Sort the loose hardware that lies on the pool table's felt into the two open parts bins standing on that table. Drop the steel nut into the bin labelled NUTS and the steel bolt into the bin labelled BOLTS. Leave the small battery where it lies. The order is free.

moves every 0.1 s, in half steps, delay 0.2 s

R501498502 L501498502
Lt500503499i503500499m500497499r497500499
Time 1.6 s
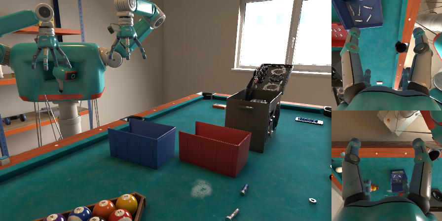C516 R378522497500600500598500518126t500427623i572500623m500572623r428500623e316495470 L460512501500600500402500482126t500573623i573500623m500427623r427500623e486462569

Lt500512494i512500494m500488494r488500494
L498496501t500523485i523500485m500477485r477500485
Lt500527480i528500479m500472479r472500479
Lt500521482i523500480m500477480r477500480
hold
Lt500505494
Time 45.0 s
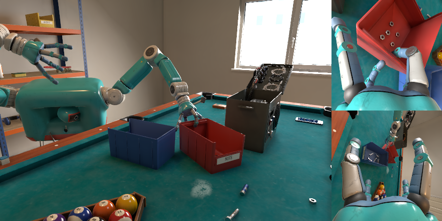C516 R407517462582545535551469420126t500427623i572500623m500572623r428500623e312542461 L534588484534567434530426440014t500514611i593500612m500487611r407500612e485513572

L499502503472500486500e505506504
L499500503469500485500
L499500503469500485500
L500500500469500485500t500498499m500500501
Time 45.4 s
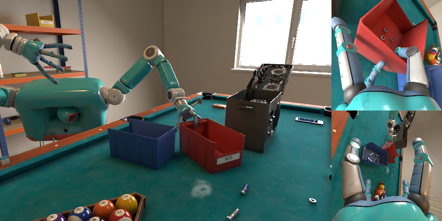C516 R407517462582545535551469420126t500427623i572500623m500572623r428500623e312542461 L534588484540547421521412458015t500515612i593500612m500487611r407500612e485514573

L500500500469498485500t500497498
L500500500469498485500m500499502
L500500500470500487500i503500497m500499502r497500497
L500500500475500488500t500495497i503500498r497500498
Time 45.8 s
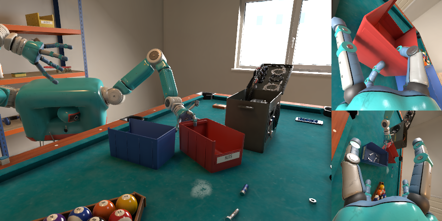C516 R407517462582545535551469420126t500427623i572500623m500572623r428500623e312542461 L534588484544528415513404475018t500518614i593500612m500486608r407500612e490519573

L500500500481500490500r498500498
L500500500487500493500i502500498
hold
Li499500501r501500501
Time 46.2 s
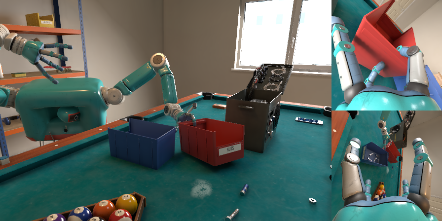C516 R407517462582545535551469420126t500427623i572500623m500572623r428500623e312542461 L534588484545514412506401487019t500518614i594500610m500486607r406500610e494524573

hold
Lr501500501
Lt500493496m500503502r501500501
Lt500490493i498500502m500507499r503500502
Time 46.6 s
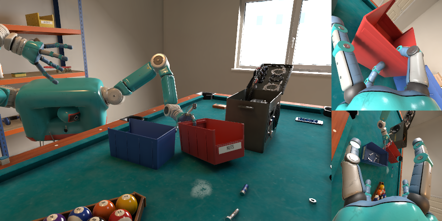C516 R407517462582545535551469420126t500427623i572500623m500572623r428500623e312542461 L534588484545514412506401488019t500518613i594500611m500486607r406500611e494524573

Lt500487491i496500503m500511496r505500504
Lt500488492i494500505r505500504
L500498500i494500504m500507499r505500504
Lt500492495i495500504r506500504
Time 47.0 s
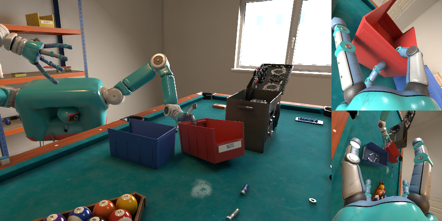C516 R407517462582545535551469420126t500427623i572500623m500572623r428500623e312542461 L534588484545514412506401488008t500514611i590500614m500493603r410500614e494524573

Li495500503m500501503r504500503
Li495500503
Li497500502r503500502
L501494502i496500502r502500501
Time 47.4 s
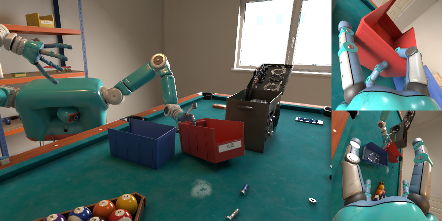C516 R407517462582545535551469420126t500427623i572500623m500572623r428500623e312542461 L534588484545513412506401488005t500513611i583500618m500495602r414500617e494524573

L502484499500500500500
L503474496501500502500
L505468493500500500500i497500501r504500502
L506470490499502498500
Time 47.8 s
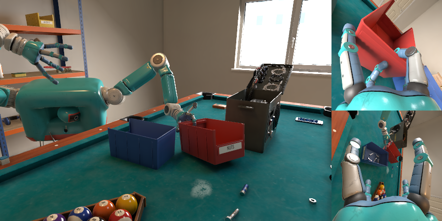C516 R407518462582546535551469420126t500427623i572500623m500572623r428500623e312542461 L535586483545516412508401486005t500513611i581500620m500495601r415500617e492522573

L507478487500502500500i496500502r505500503
L505480488i495500502r506500503
L504482491
L503486496
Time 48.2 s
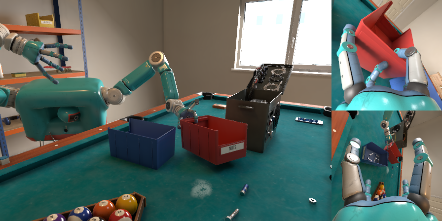C516 R407517462582546535551469420126t500427623i572500623m500572623r428500623e312542461 L536582481544517412508402485004t500512611i580500620m500495601r416500617e491521574

hold
hold
hold
L508494489
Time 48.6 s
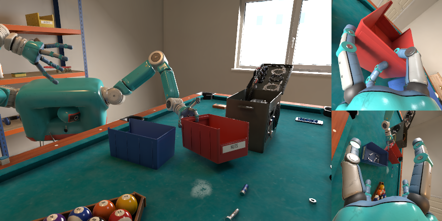C516 R407517462582545535551469420126t500427623i572500623m500572623r428500623e312542461 L536581480544517412508402485004t500512611i579500620m500495601r416500617e491521574

L516492475498502496500
L524490464501504497500
L528488460503506496500
L531484453503506496500
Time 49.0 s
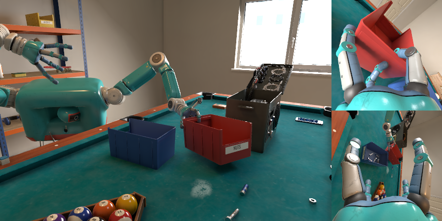C516 R407517462582546535551469420126t500427623i572500623m500572623r428500623e312542461 L540580475543518411507402483004t500512611i579500620m500495601r416500617e493524572

L535484447503506496500
L536484441503506496500
L536484444503506496500
L524486457503506496500
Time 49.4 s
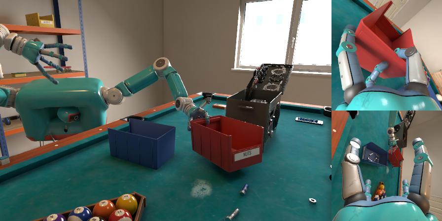C516 R407517462582546535551469420126t500427623i572500623m500572623r428500623e312542461 L547578463539521410505402479004t500512611i579500620m500495601r416500617e500533569

L514488472502504495500
L508488477500502496500
L512490480501502497500
L509492479501504497500
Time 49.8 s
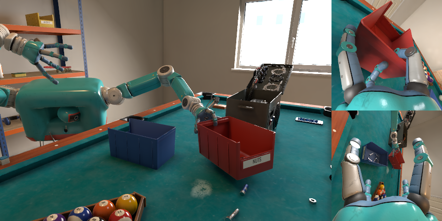C516 R407517462582546535551469420126t500427623i572500623m500572623r428500623e312542461 L552577455536524410502403475004t500512611i579500620m500495601r416500617e504541566

L506490481500504496500
L500490484
L499492485498502496500e501504486
L496490484501502497500e501498481
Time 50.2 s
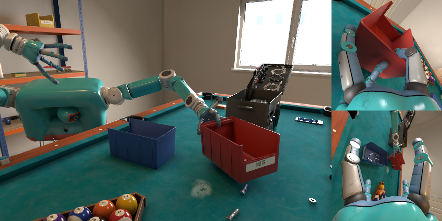C516 R407517462582546535551469420126t500427623i572500623m500572623r428500623e312542461 L554576452534525409500404474004t500512611i579500620m500495601r416500617e505546564

L496488484501502497500e496494480
L496486484499502498500t500493495m500502504r506500503e495494482
L500470487498502496500
L496476489498504496500
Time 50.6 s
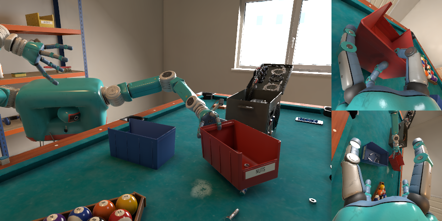C516 R407518461582546535551469420126t500427623i572500623m500572623r428500623e312542461 L554578449533527410499404471004t500512611i579500620m500495601r416500617e505546561

L498490488500504496500e500500487
L500492487e493484479
L499486489498502496500e493480479
L501480472502506492500e493478458
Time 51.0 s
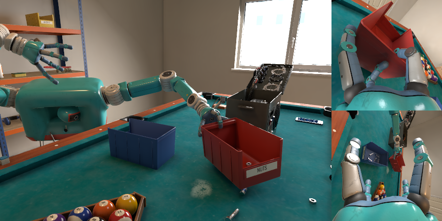C516 R407518462582546535551469420126t500427623i572500623m500572623r428500623e312542461 L555577447532528409497405470003t500512611i579500620m500496602r416500617e506546558

L508466448505512488500e490478435
L508460432508514486500e486484416
L509474436509512488500e486498419
L510486447510512490500e485508422
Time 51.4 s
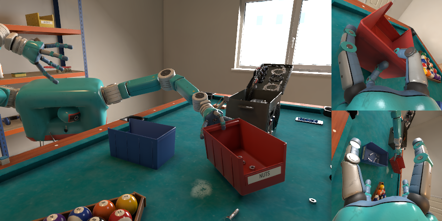C516 R407517462582545535551469420126t500427623i572500623m500572623r428500623e312542461 L556574437527531409489407465003t500512611i579500620m500496602r416500617e503542545

L508484452509510491500e483514427
L507484458504508491500
L509486466502508492500
L507488476503506494500
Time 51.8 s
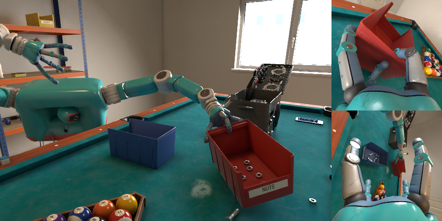C516 R407517462582545535551469420126t500427623i572500623m500572623r428500623e312542461 L558572426522537410480411459002t500512611i578500620m500496602r416500617e499545529

L503488480
L501488490498502496500
hold
L501492502497500499500
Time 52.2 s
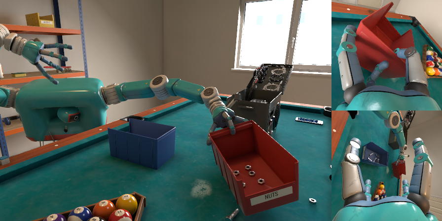C516 R407518462582545535551469420126t500427623i572500623m500572623r428500623e312542461 L559572421520539410476413457002t500512611i578500620m500496602r416500617e496549520

hold
hold
hold
L499494503
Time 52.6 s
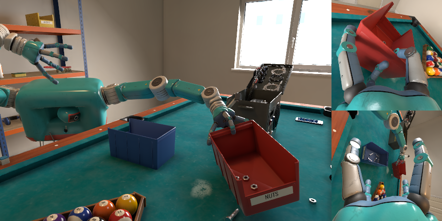C516 R407517462582545535551469420126t500427623i572500623m500572623r428500623e312542461 L559571421520539410476413457002t500512611i578500620m500496602r416500617e496549519

hold
L499492503499498498500
L499492503501496497500
L499490503503496496500
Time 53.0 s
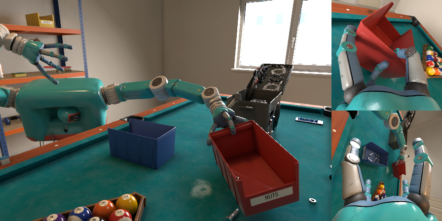C516 R407518462582546535551469420126t500427623i572500623m500572623r428500623e312542461 L559571421521540411476414456002t500512611i578500620m500496602r416500617e496549519

L501492502503496496500
L498492501503496496500
L498496501501496497500
L498500501499498498500
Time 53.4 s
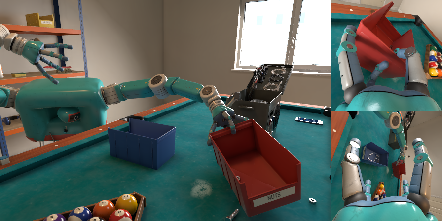C516 R407518462582546535551469420126t500427623i572500623m500572623r428500623e312542461 L559571421524543413475416452002t500512611i578500620m500496602r416500617e495547519

L498508501
L498510501
L499504503
hold
